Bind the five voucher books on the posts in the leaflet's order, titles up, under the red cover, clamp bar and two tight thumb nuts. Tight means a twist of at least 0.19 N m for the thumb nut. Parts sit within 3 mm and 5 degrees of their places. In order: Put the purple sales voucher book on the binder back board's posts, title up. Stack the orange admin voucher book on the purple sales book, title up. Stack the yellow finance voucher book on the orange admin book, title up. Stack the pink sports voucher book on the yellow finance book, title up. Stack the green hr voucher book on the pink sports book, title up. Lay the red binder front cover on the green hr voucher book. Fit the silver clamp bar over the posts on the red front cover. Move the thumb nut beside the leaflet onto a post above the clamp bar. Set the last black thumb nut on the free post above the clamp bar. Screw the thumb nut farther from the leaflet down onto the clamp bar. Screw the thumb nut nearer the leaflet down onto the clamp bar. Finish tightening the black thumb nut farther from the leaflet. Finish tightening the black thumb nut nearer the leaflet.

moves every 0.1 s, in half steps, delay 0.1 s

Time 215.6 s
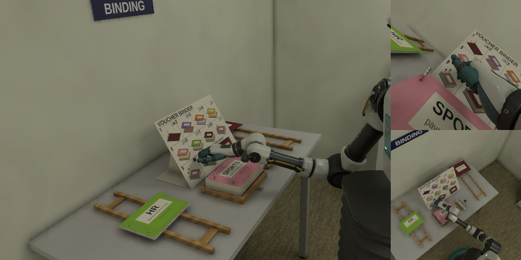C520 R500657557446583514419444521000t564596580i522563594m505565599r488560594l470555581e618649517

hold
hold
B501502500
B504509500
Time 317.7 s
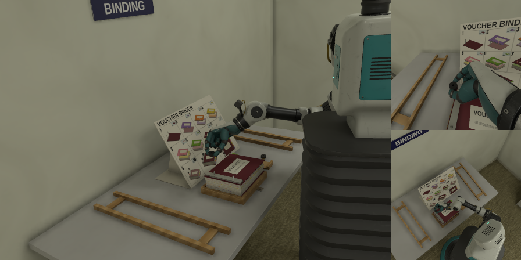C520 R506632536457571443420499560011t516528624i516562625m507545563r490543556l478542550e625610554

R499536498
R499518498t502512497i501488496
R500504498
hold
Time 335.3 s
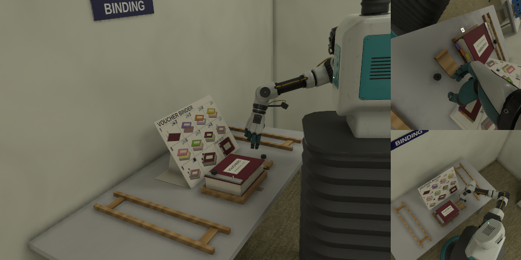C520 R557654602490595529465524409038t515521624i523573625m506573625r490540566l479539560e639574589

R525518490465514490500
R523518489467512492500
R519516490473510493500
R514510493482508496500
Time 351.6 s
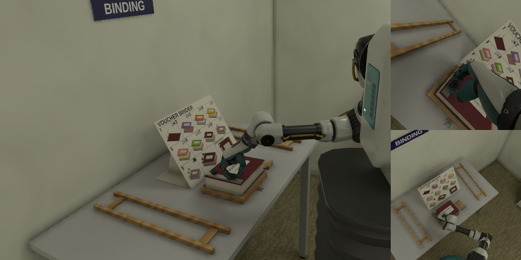C520 R524649524500600500408501538016t514533623i524565625m506562624r491541558l479540552e624600496

R497496495502616500500t504514496i498491497m500494498r499501499
R495496495502618500500t503513496m500495498r500501499l500501499
R495496497502618499500t503512496r500502499
R495496497500620498500i499492498m500496498
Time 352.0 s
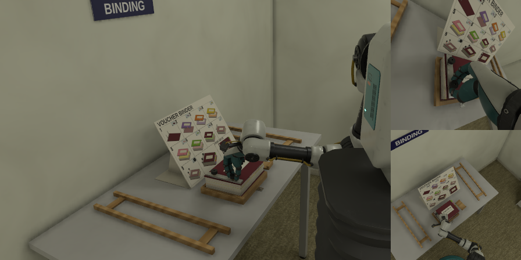C520 R524649524499600499463500593017t515532624i524565625m506562624r490542556l478541551e609614474

R495494497500616498500t503510498i499494499m500497499
R497494497500602498500t501504499i500498499m500499499r500499500
R496494499502580499500t500499500i500501500m500501500
R498494500500526498500t500497500i500503500m500503500
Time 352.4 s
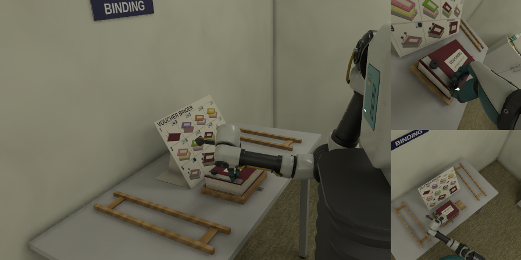C520 R523649523500600500540501592018t514531624i524565625m506563624r490543556l478542551e586614467

R499494498500468500500t501496500i500505500m500504500
R503496497500420500500i500503500
R505496497500396500500i499500500
R504496499500386500500t500498500i500499500m500501500r500499502l500499501
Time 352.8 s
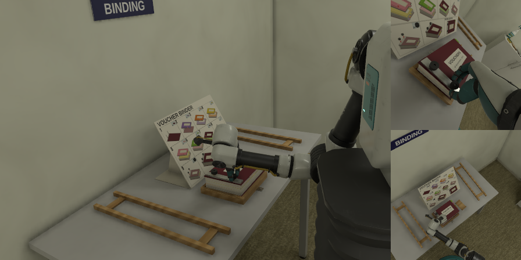C520 R523649523500600500529500596026t514527624i524569625m506567624r490542556l478542551e588615467

R502496499500382500500m500502500r500499504l501497503
R500498498500382500500i500501500l501498505
R500498498500382502500t501499500r500499506
R500496498500386502500m501501501l500500502
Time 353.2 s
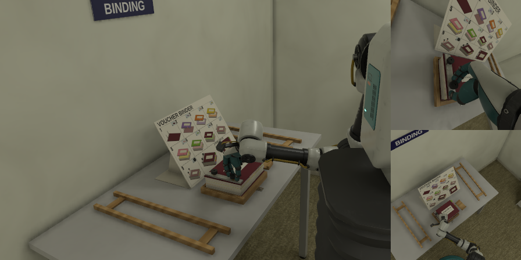C520 R524649524501600500450500586028t514525624i524568625m506569624r490541559l479539554e611613477

R500496498500390502500r500500504l500500502
R498496500498402501500r500500502
R498496500498412501500r500500502l500500502
R498496501498418500500
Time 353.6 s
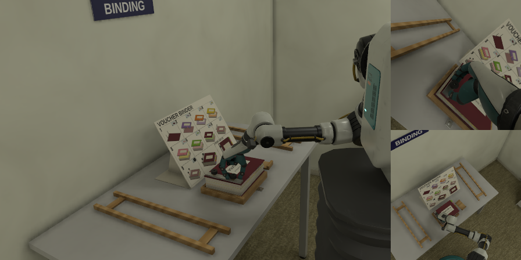C520 R524649524501600501403500526030t515525624i523569625m507570625r490540565l478539557e625598498

R498498501498418500500l500500502
R498496501498420500500
R498496501498418500500l501500501
R498494501498414500500
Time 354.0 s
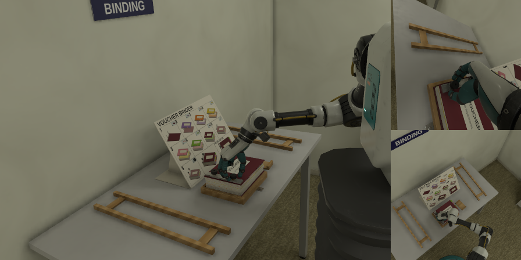C520 R524649524501600501405501469030t515525624i523569625m507570625r490540566l478539559e621589509

R496496499498406500500
R497496497498414500500t500503501i500496501m500495500
R497494495498436500500
R501494496498462500500t500504500i500495500m500494500
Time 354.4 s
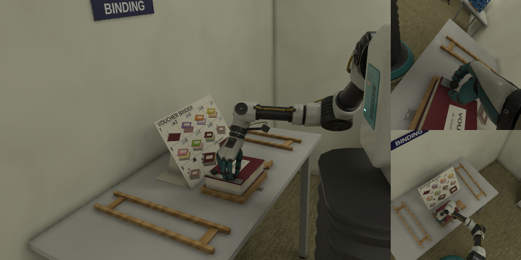C520 R523649525500600501441501419028t515525624i523569625m507569626r490540566l479539559e605592508

Rt500503499m500498499
Rt501513497i500492498m499494498r500500498l500500498
Rt501518494i499489496m499491496r500500497
Rt502519494i499488496m499491496r500500497l501500497
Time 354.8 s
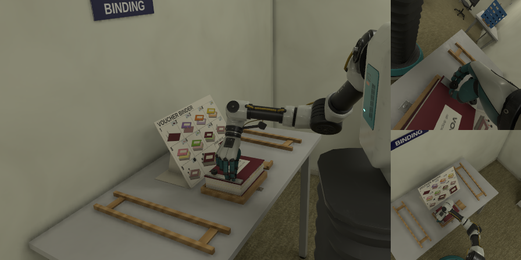C520 R523649524500600500455500411020t515530624i524565626m506564625r490540565l479539559e599593507

R500496498500502500500r500500497
R501496496500514500500m500492497r500500497l501501498
R503496497500534498500t502516495m500493498r500500497l500500498
R504496499500562498500i497490497m500494498r500500497l500500498
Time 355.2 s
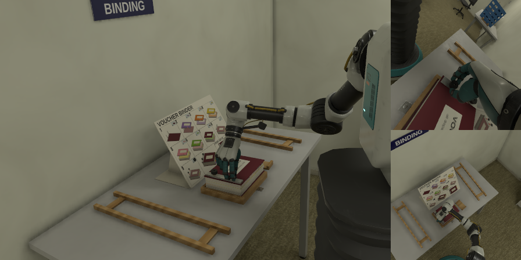C520 R523649524500600500452500412016t515531624i525564625m506562624r490540562l479539556e600593507

R504496499502584500500t503514496m500494498l500500498
R502496499502590500500t503513496i498492498m500495498r500501497l500501498
R503498497502586500500t503512496l500501498
R501498496500582502500t503510497
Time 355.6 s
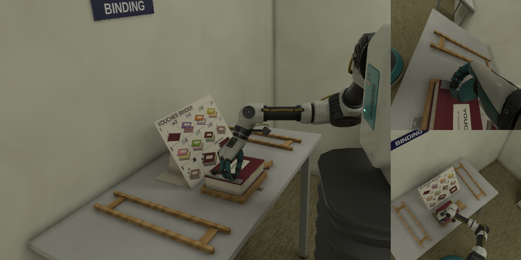C520 R523649524501600500414501448017t514532624i524564625m506563625r491540558l479540553e616589510

R501496496500582502500m500495498r499501499l500501499
R501496496501584502500l500501499
R501496496502584500500r499501499
R499496496502592500500
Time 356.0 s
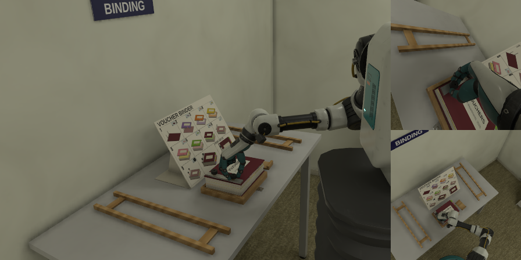C520 R524649524500600499400500504017t515531624i524564626m506563625r490541557l478541551e625592505

R499498496502602499500
R499496496502610499500t502510497r500502499
R499496496502616499500
R499498498502618499500
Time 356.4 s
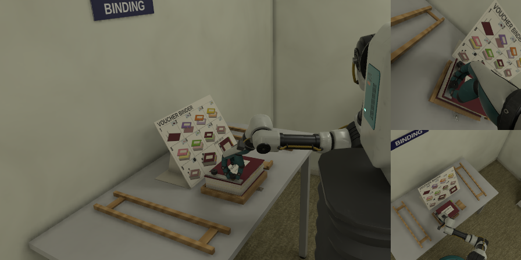C520 R524649524500600499426501567017t515531624i524564626m506563625r490542556l478541551e619608486

R497496497502620499500
R497496497502620499500
R497496497500620498500t502510497i498493498m501497499
R497496497500606498500t501505499i499497499m500499500
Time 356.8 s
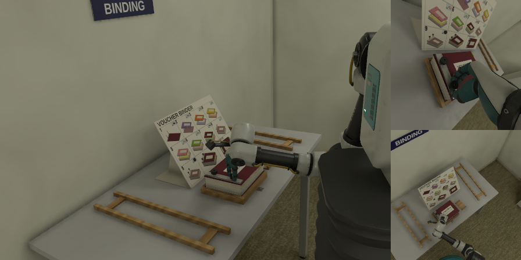C520 R523649524499600500500500600017t515531624i524563626m506562624r490543556l478541551e597616468

R499496498500586498500t501500500i500501500m500501500
R499496498500536498500t501498500i501503500m499502500
R501496496500478498500t501496500i500505500m500504500
R503496497500426498500t500496500
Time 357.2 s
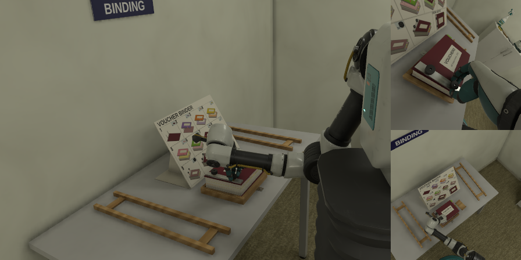C520 R523649524500600500554500584020t515529624i524565626m506564625r490543556l478541551e581613467

R505496497500398500500
R504496499500386500500i500502500m500501500r500499501l500499501
R502496499500384500500m500501500r500499502l501498503
R502496499500382502500t500499500m500502500r500498506l501498505
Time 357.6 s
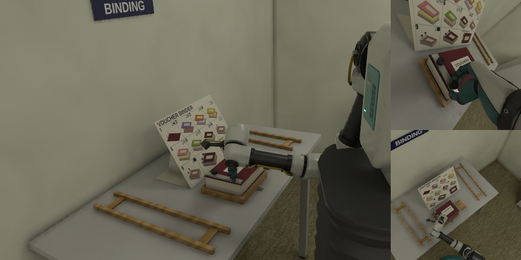C520 R523649523501600500493500600028t515526624i524569626m506567625r490543556l478541551e598616469

R500496498500382502500r500499504l500499503
R500496498500384502500r500497504l500500502
R498496500498390501500r500499505l500500502
R498496500498398501500
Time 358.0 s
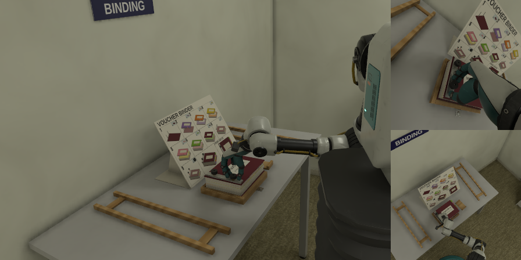C520 R524649524501600501421500562030t515525624i524570626m506569625r490540561l478539555e620607487

R498496500498408501500r500501503
R500496500498416500500l501500502
R498496501498420500500
R498496501498420500500
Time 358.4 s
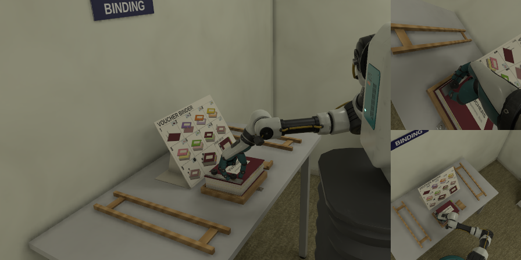C520 R524649524501600501400501500030t514525624i524570626m506569625r490540566l478539558e625592505

R498496501498418501500l500500501
R498496501498414501500
R496494499498408500500
R497494497498412500500t501504501i500494500m501496501
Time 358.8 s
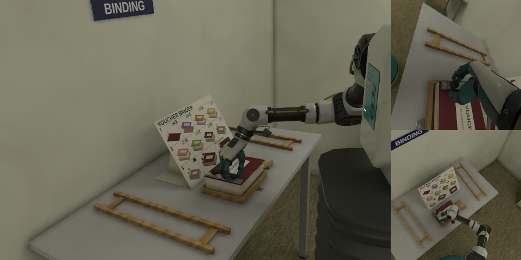C520 R524649525501600501416501445030t514525624i524570626m506569625r490540566l479539559e615589510

R497494495498432500500
R499496496498462500500t500504500i500494500m500495500
R500496498500498500500t500502499i500498499m500498499
R504496499500534498500t501508497i499496498m500496498r500500498l500500499
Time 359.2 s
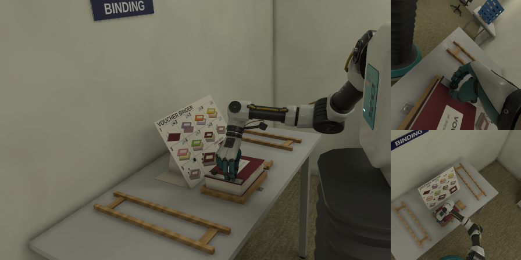C520 R523649524500600500451500413022t515528625i524565626m507565626r490540566l479539559e600593507

R504496499500568498500t501510497i499495498m500496498r500500497l501500497
R502496499500588500500
R502496499502592500500t502514496i499491498m499493497r500500497l501501497
R503496497502588500500t502517494i498489497m499491496r500500497
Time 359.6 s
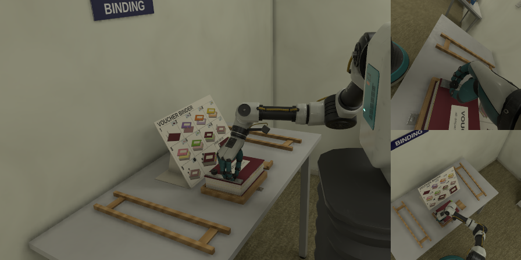C520 R523649524501600500421501438018t515531623i524565625m507564625r490540563l479539557e612590510

R501496496501584502500t502519493i498487496m499489495l500500498
R499496496501582502500t502520492r500500497l500500498
R499496496501582502500t503523492i497485495m500487495l500500498
R499496496501586502500t502520493i497487496m500489496r500501497l500501498
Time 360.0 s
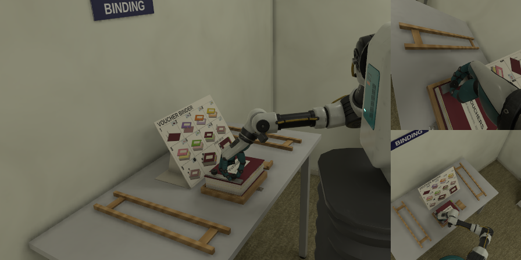C520 R524649524501600500400501494016t515533623i524564625m506564624r490540560l479540554e624591506

R499496496502594500500l500501498
R499496498500604500500t502517494i498488496m500491496
R499496498500610498500t502515496i499489497m500492497r500501499l500501499
R497496497502616499500t502513496i499490497l500501499
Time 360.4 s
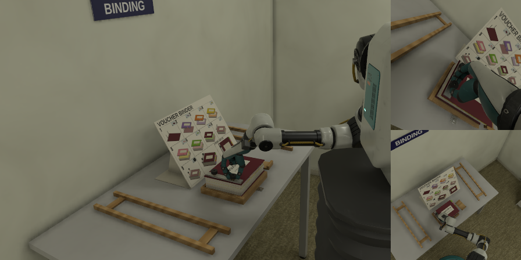C520 R524649524500600499418500557016t515532623i524564625m506563625r490541557l478541552e622605490

R497496497502618499500t501512496i498491497m500493497r499501499
R497496497502618499500t501511497i498493498m500495498r499501499
R499496498500618498500t501510497
R499496498500616498500t501508498i499495499m500497499
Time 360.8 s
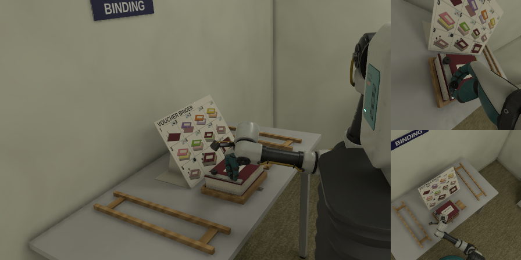C520 R523649524499600500485500599017t515531624i524563625m506563625r490542556l478542551e601615470

R499496498500600498500t501503499i500498499m500499499
R499494498500574498500t500499500i500501500m500501500
R499496498500516498500t501497500i500503500m500503500
R500496498500458498500t501496500i500504500m500504500
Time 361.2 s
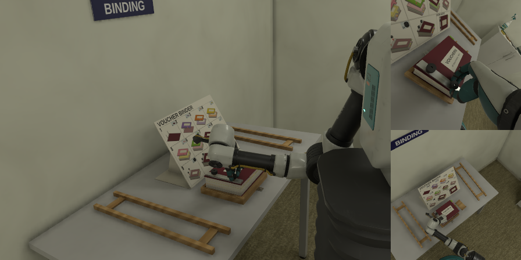C520 R523649523500600500553500585019t514530624i524564625m506564625r490542556l478542551e582613467

R505498497500416498500
R505496497500394500500r500499501l500500501
R504496499498384500500t500498500i500501500m500501500r500499502l500499501
R502496499500382500500i500501500r500498506l501498505
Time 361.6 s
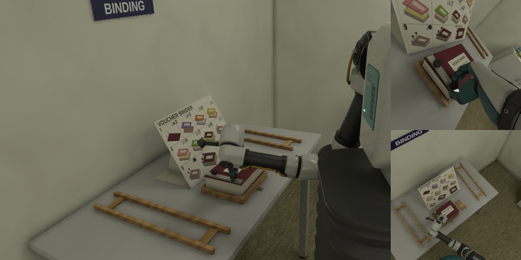C520 R523649523501600500508500600027t515526624i524568625m506568625r490542556l478542551e594615467

R500498500500380502500l501499503
R500498498498382501500l501499505
R500496498498386501500r500500502l500499504
R499496498498392501500r500500502
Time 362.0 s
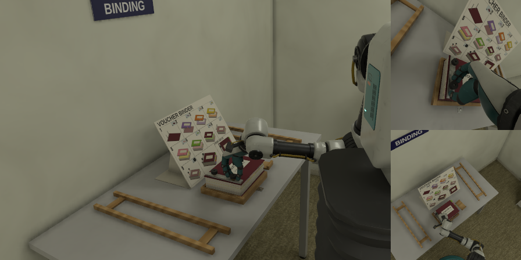C520 R524649524501600500431500573029t515525624i524569625m506569625r490540562l478540555e617610483

R499496498498400501500m500501500r500500502
R498496500498410501500r500500502l501500501
R500496500498418501500r500500502
R498496501498420500500
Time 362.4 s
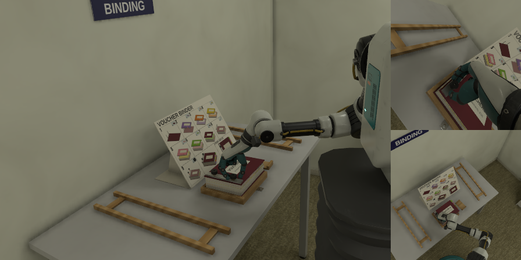C520 R524649524501600500401501510029t515525624i524569625m506570625r490540564l478539559e625594503

R498496501498420500500
R498496500498416500500
R498496500498412501500
R496494499498406501500i500499500m500499500
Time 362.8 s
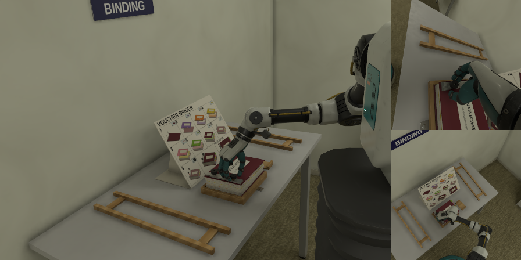C520 R524649524501600501411502455029t515525624i524569625m506570625r490540566l479539559e618589510

R497494497498418500500t500503500i500495500m500496500
R497494495498438500500
R499496496498464500500i500498500m500496500
R501496496498484500500t500503501i499501500m500496501
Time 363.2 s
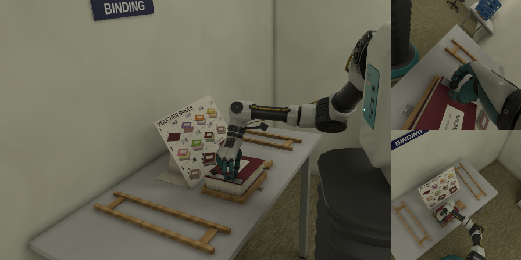C520 R523649524500600501449500414025t515527624i524566626m506567625r490540566l479539559e601592508

hold
Rt500499500i500499500m500499500
Rt501506498i500495499m500497498r500500499
R500498498502504499500t501507498i500494499m500496498r500500497l500500497
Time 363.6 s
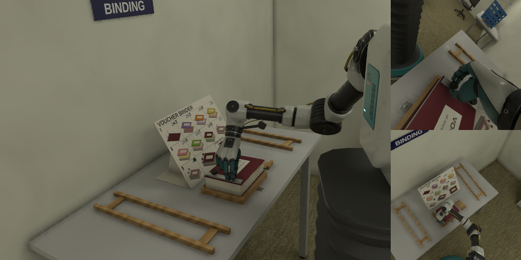C520 R523648524500600500455500410022t515529625i524567626m506564626r490540566l479539559e598593507

R500498498502518499500
R502496499502536500500t501509498i499495499m500495498r500500497l501500497
R504496501502564500500t501511496i499494498m499494497r500500497l501501498
R504498499502584500500t501513496i498493498m499493497l501501498
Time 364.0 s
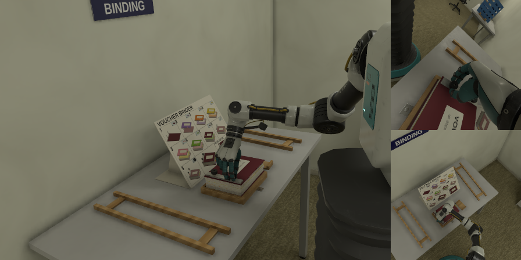C520 R523649524501600501444501417018t515531624i524564625m506563625r490540563l479539556e603592508

R502498499500592502500i498492498r500500497l500500498
R502496499500586502500t502514495i498491497m500491496l500500498
R500496498502582500500t502516495i499490497r500501497l500500498
R501498496502582500500t502515495l500501498
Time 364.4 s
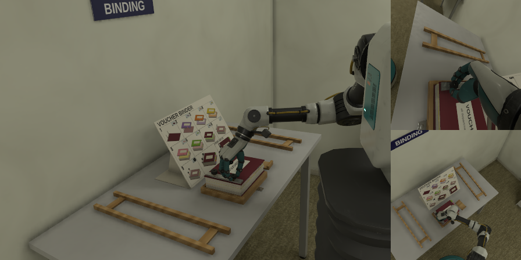C520 R524649524501600500407501463017t515532623i523565625m506563625r490540559l479540554e619588510

R499496496501584502500
R499496496501584502500m500492497r500501499l500501499
R499496496502592500500
R499496496502602500500t501514495i498491497r500501499l500501499
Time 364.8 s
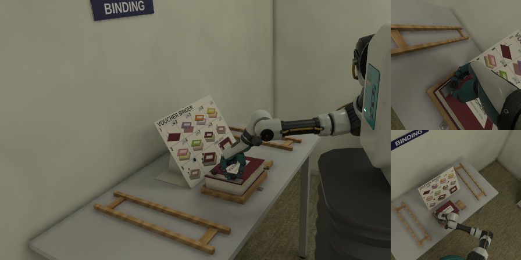C520 R524649524500600500402500521017t515532623i524564625m506563625r490541557l478541552e625596500

R499496496502610500500t501513496i498492497r500501499
R499496498502616499500
R497496497500618498500r499501499
R497496497500618498500t502515495
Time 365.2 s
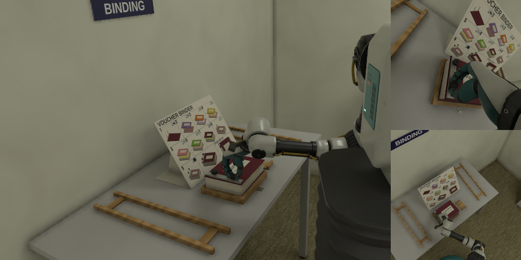C520 R524649524500600500443500582017t515531623i524564625m506563625r490542556l478542551e614612479

R497496497502616499500
R497496497502616499500t502514496i499493498m500494498
R497496497500602498500t501506498i500497499m500497499
R499496498500586498500t500499500i500501500m500501500
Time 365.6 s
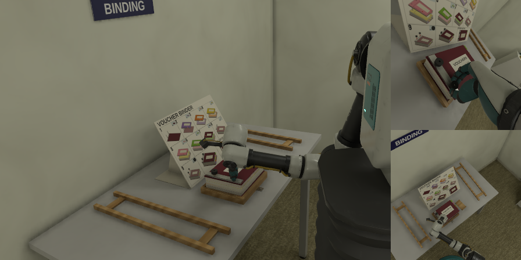C520 R523649524499600500522500598017t515531623i524563625m506563625r489543556l478542551e591615467

R499496498500530498500t500497500i500503500m500503500
R500496498499472498500t501496500i500504500m500504500
R503496497499422498500
R505496497500398500500i500501500m500502500r500500501
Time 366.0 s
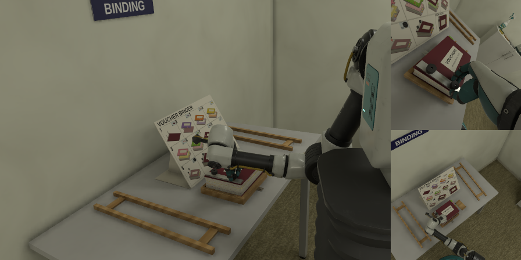C520 R523649524500600500545499589023t514528623i524566625m506566625r489543556l478542551e584613467

R505496497500386500500t500498500i500501500r500499502l500500503
R502496499500382500500t500498501m500501500r500498506l501498505
R500496500500382500500i500501501m500501500r500499504l501498506
R500498498498380500500r500499506l500499503
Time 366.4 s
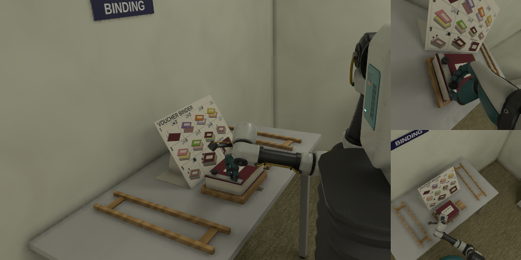C520 R524649524501600501471500596028t515525624i524568625m506568625r490541558l478541553e605615472

R500498498498386500500i500501500r500500504l500500502
R499496498498390500500r500500504l500500502
R499496498498398501500
R498496500498408501500
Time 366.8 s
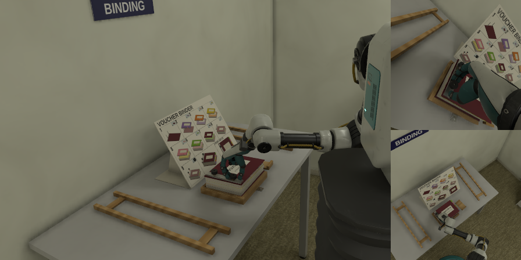C520 R524649524501600501411501545030t515524624i524569625m506569625r490540565l478540558e623603493

R500498500498416500500l501499501
R498496501498420500500
R498496501498420500500
R498496501498420500500
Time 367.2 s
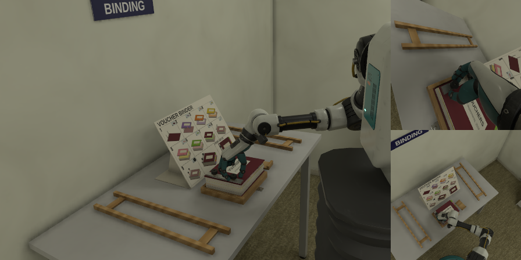C520 R524649524501600502401501484030t515524624i524569625m506569625r490541566l479539559e623590507

R498496500498412500500
R496496499496406499500
R497494497496414499500t500505500i500496500m500495500
R497494495498432500500
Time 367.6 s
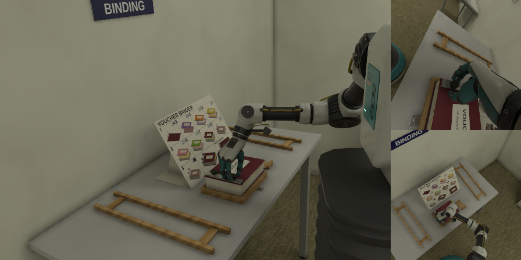C520 R524649525501600502428502431030t515524624i524569625m506569625r490541566l479539559e610591509

R499494496498466500500t500505500m500495500
R501496496498502500500t500501500i499501500m500499500
R504496499500540498500t501508498i499497500m500496499r500500499
R504496499502570499500t502520493i498491497m499491496r500500497l500500498
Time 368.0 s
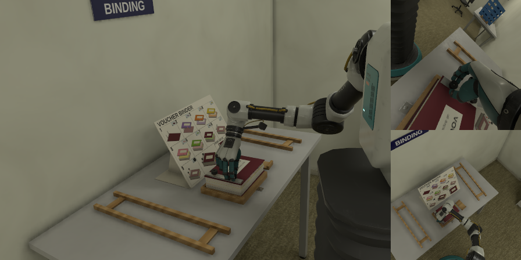C520 R523649524500600500449500414021t515529625i524566625m506564625r490541566l479539559e601593507

R505496497502588500500t503525490i498487496m499488494l501500497
R503496495500590502500i498487496m499488494r500500497
R501496494500586502500t504522492i499486496m500488495r500500497l501501497
R499496494500584502500
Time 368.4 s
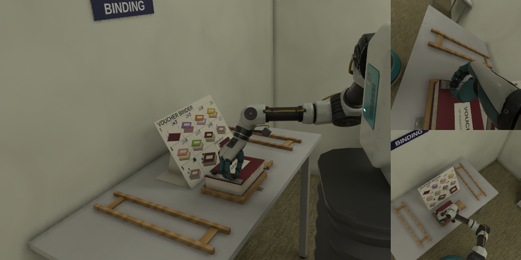C520 R524649525501600501412502453016t514534623i523566625m506563624r490540563l479539557e617589510

R499494494501582502500t504521492i498487496m500489496r500500497l500500498
R499494494501584502500t505519494i498489497m500491497r500501497l500500498
R498496493501588502500t505514495i498492498m500493497l500500498
R498496493501596502500t505512496i498493498m500494497r500501497l500501498
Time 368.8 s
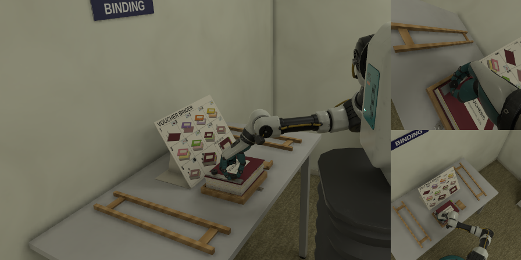C520 R524649524501600500400501510016t513533623i524565625m506563625r490540559l479540554e625594503

R497496495502606500500t504511497i498494498m500495498r500501498l500501498
R497496495502614500500t503510497
R495496495502616500500t503512497i499492498r500501499l500501499
R495496495502618500500t503513496m499494498r500501499
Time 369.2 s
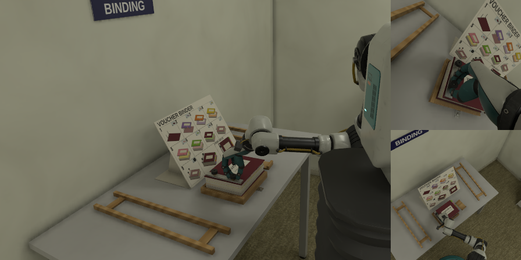C520 R524649524500600500432500573017t515532624i523565625m507562625r490542557l478541551e618610483

R495496497500620500500t503514496
R494496499500618498500
R494494499502614499500t502510497i499495498m500496498
R494494499502600499500t501503500i500499500m500499500
